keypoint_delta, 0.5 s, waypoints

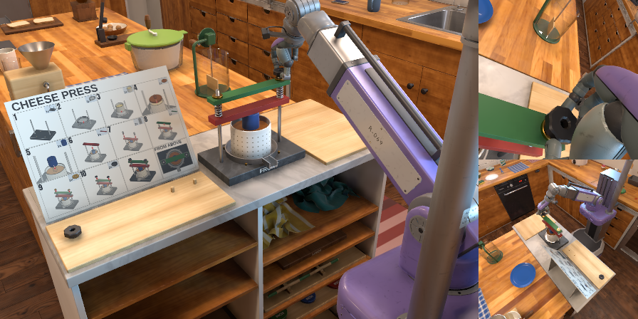R 98 466 1243, 0 100 -2, -24 1 97, 14, tips 16 23 105, 17 73 105, 7 33 78, -8 30 71, -16 30 62. Camera 698, -2 50 86, 100 3 0

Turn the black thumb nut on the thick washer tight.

R498499497461500513538499494t499500500i500501500m500500500r500500500l500500500
